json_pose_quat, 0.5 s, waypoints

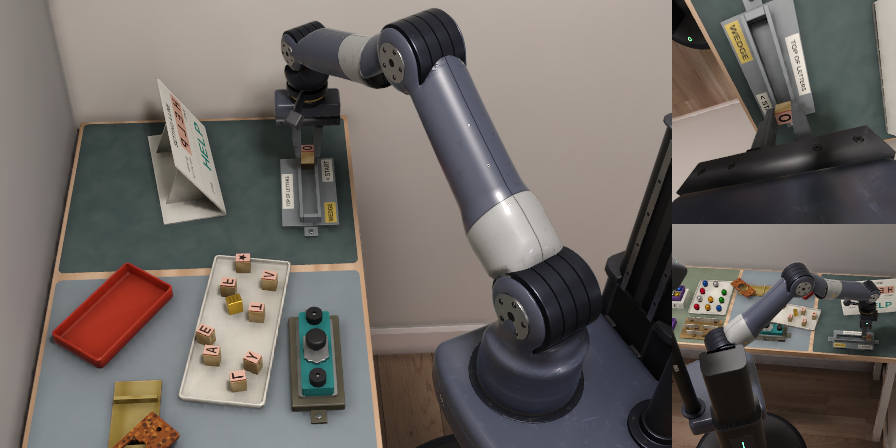R 146 -588 72, 0 0 -100, 93 -36 0, 23. Base. Camera 670 630 1252, -30 -63 -72, -91 42 2
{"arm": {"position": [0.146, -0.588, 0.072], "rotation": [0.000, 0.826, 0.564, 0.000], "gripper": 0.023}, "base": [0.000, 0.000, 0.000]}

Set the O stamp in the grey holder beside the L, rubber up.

{"arm": {"position": [0.145, -0.589, 0.049], "gripper": 0.013}}
